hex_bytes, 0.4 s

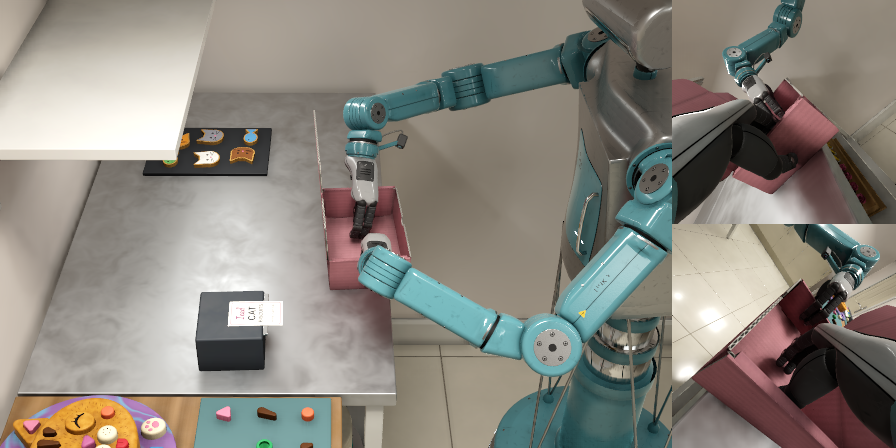R 48 1116 1466, -18 98 -3, 6 -2 -100, 31, tips 15 24 124, 21 71 126, 4 69 125. L 69 1102 1301, -13 93 35, 3 35 -93, 15, tips 15 -37 122, 21 -67 125, 4 -67 125. Base. Camera 2015, 0 60 80, 100 0 0

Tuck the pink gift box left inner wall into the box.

8008008008008008009C18008008007F77EC7F78008008008017F97F494E7F97FFFF28007E77F48088117F1800800800800800800
